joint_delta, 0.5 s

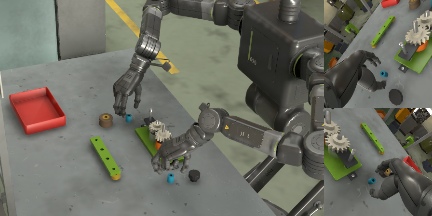R joints 84 56 -94 117 55 -55 47, 469 -173 48, 0 0 -100, 91 41 0, 53, tips 15 12 124, 24 80 126, 7 81 125, -10 40 66, -21 39 59. L joints 80 54 -89 116 54 -57 46, 472 159 49, 0 0 -100, -90 43 0, 53, tips 15 -13 124, 24 -80 125, 6 -80 126, -10 -41 66, -21 -39 60. Torso joints 286. Base. Camera 1080 1219 1106, -39 -73 -57, -90 43 6

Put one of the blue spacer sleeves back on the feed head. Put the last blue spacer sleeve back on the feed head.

R492495493494486509507487t500509500i500491500m500492500r500500500l500500499 L487501496496486510502486t500491500i499508500m500509500r500500500l500500500 B500500500
